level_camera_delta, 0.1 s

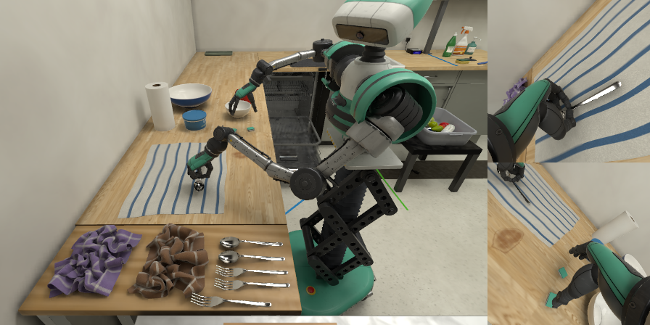R -4 516 1178, 1 100 0, -97 0 -25, 96, tips 15 -12 123, 21 106 124, 4 106 125, -13 107 122, -28 104 102. L -175 624 783, 1 100 -7, 100 0 7, 0, tips 18 -36 107, 19 -51 108, 7 -45 65, -10 -42 58, -22 -41 52. Base. Camera 1557, -1 57 82, 100 1 0

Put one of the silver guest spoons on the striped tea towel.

R500500500 L500506500t501496498i501504498m500500500r500501500l501501501
